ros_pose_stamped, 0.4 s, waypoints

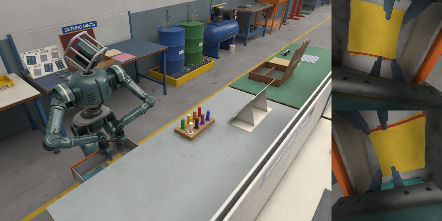R 309 -120 723, 1 12 -99, 99 10 2, 27. L 297 -13 724, 5 -14 -99, -99 -10 -3, 27. Base. Camera 1450 -676 1889, -59 59 -54, 72 69 -3
right_pose: {position: {x: 0.3094, y: -0.1201, z: 0.7232}, orientation: {x: -0.669, y: -0.741, z: -0.048, w: 0.036}}
right_gripper: {position: 0.0267}
left_pose: {position: {x: 0.2974, y: -0.0127, z: 0.7241}, orientation: {x: 0.739, y: -0.670, z: 0.062, w: 0.035}}
left_gripper: {position: 0.0267}
base: {forward: 0.0000, left: 0.0000, turn_left: 0.000}

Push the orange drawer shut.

right_pose: {position: {x: 0.2971, y: -0.1214, z: 0.7457}, orientation: {x: -0.670, y: -0.740, z: -0.036, w: 0.050}}
left_pose: {position: {x: 0.2852, y: -0.0129, z: 0.7471}, orientation: {x: 0.740, y: -0.670, z: 0.050, w: 0.047}}
base: {forward: 0.0001, left: -0.0001, turn_left: 0.000}
